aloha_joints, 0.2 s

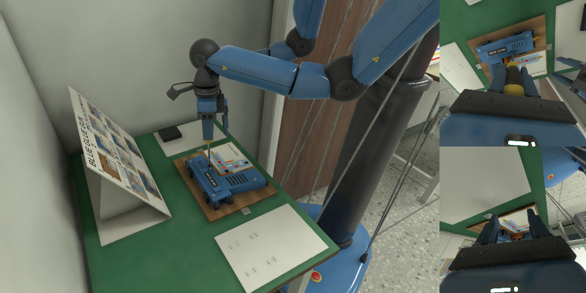R joints 28 -6 82 28 -87 -112, 366 -247 827, 9 49 -87, -98 18 0, 60. L joints -38 20 81 0 -100 -162, 454 -81 965, 0 0 -100, -35 -94 0, 30. Torso joints 832. Base. Camera 660 542 1432, -28 -73 -62, -93 37 -1
[-0.672, 0.347, 1.407, -0.004, -1.752, -2.826, 0.32, 0.487, -0.097, 1.430, 0.497, -1.515, -1.949, 0.64, 0.832, 0.000, 0.000, 0.000]

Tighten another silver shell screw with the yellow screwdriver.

[-0.672, 0.348, 1.417, -0.003, -1.766, -2.508, 0.00, 0.488, -0.098, 1.431, 0.497, -1.516, -1.949, 0.64, 0.832, 0.000, 0.000, 0.000]
